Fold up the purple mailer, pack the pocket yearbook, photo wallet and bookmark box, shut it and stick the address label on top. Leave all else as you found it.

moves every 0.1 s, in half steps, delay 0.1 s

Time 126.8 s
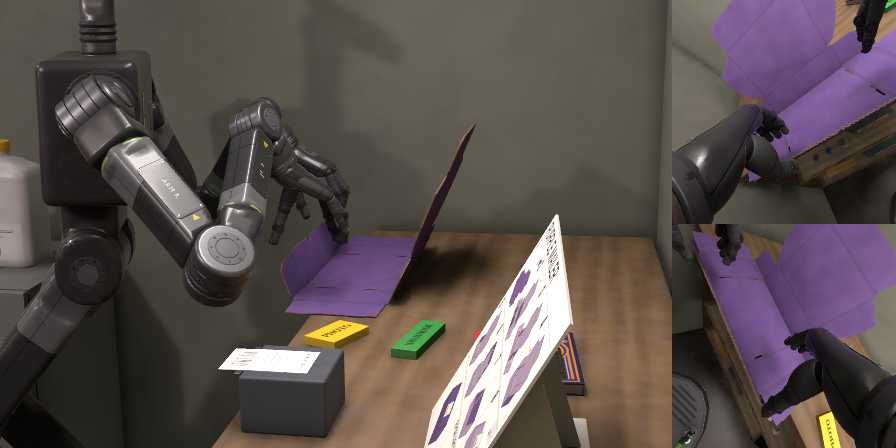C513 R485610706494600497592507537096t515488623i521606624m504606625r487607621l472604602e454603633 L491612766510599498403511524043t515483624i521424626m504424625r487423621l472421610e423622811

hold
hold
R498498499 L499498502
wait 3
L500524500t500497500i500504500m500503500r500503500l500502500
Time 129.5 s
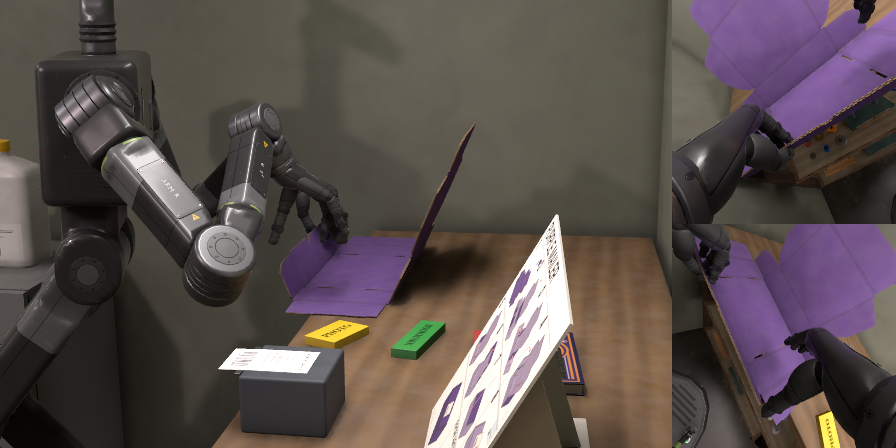C513 R485610706493600497592507538096t515488623i521606624m504606625r487607621l472604602e454603633 L491624766511599498404511524000t516463624i523450626m504449624r487450622l472450610e413624813

Lt505462479
L502500501
L502502501
hold
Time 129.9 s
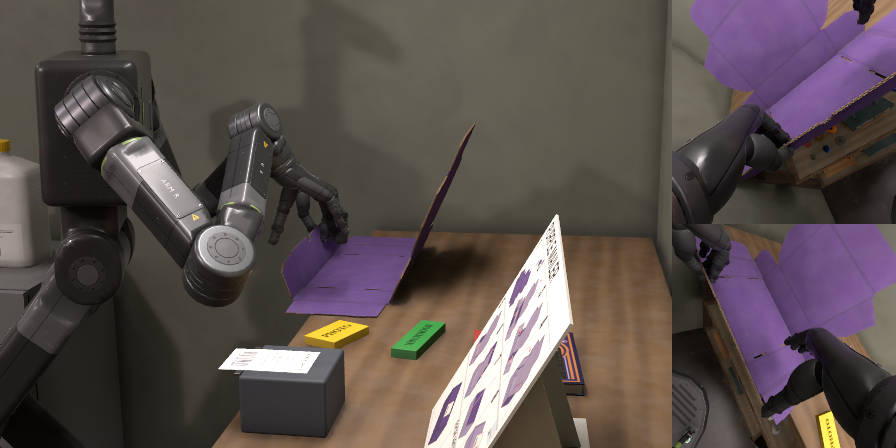C513 R485610706493600497592507538096t515488623i521606624m504606625r487607621l472604602e454603633 L491624766511599498404511524000t515462624i521450626m503450624r487451622l472451610e413624813

hold
R495498476500498500500e492476460 L495502484499498502500
R491498451e476462428 L491502469
R488498432500498500500e459462413 L487500453
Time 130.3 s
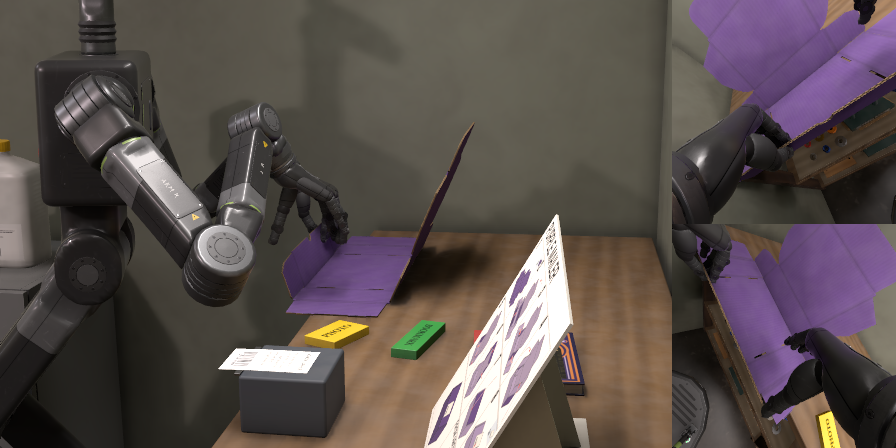C513 R484610705493600497592507538096t515488623i521606624m504606625r487607621l472604602e454602631 L491624765511599497404511524000t515462624i521450626m503450623r487451622l472451610e413624812

R488500435500496500500 L485500452502496501500
R491500459 L485502452
R497498483 L488502459
L492502474
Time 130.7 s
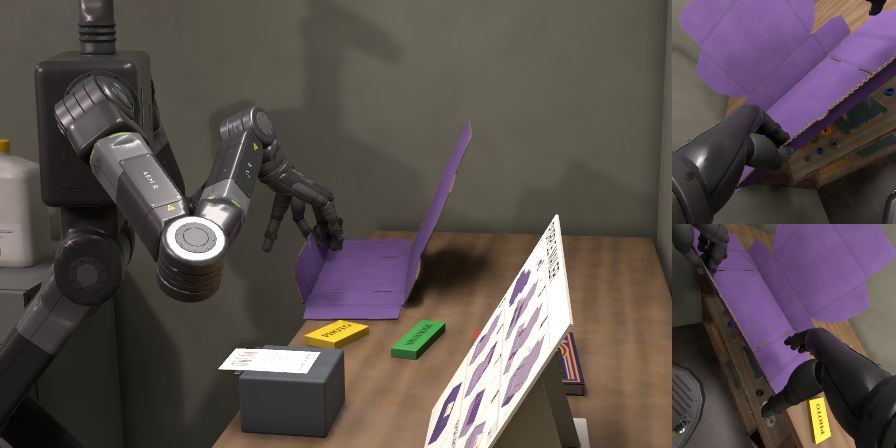C513 R482610693494600497591507540096t515488623i521606624m504606625r487607621l472604602e446596617 L488624756511599498403511522000t516462624i521450626m503451623r487453621l472451610e415626806

hold
Lt504462479i497526486m502505497r501504498
hold
hold
